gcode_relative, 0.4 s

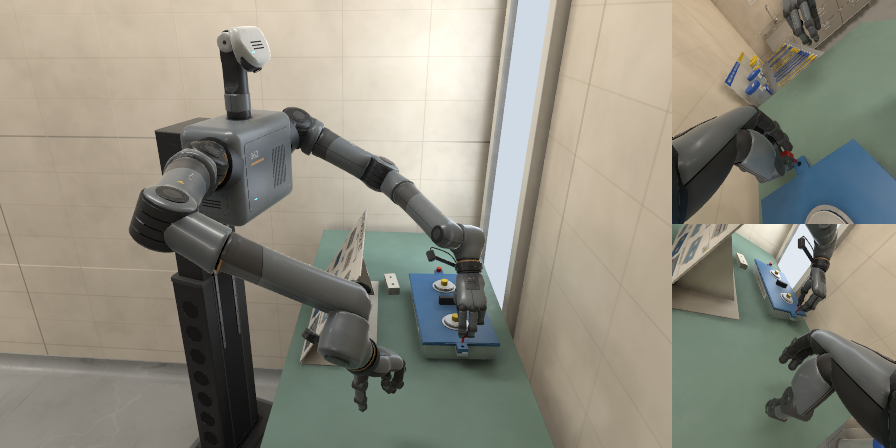R 546 -346 139, 0 1 -100, 39 92 1, 58, tips 16 9 123, 27 83 125, 6 84 124, -13 40 66. L 664 -30 106, 4 -6 -100, -35 93 -7, 5, tips 17 -37 123, 25 -59 124, 6 -58 125, -14 -43 56. Base. Camera 759 -1022 810, -36 84 -40, 92 39 -1

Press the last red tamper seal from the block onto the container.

T1 G91 G1 X0.0 Y0.0 Z0.0 A0.0 B0.0 C0.0 S57.6
T2 G91 G1 X-0.3 Y-0.6 Z-2.4 A0.0 B0.3 C0.0 S0.0
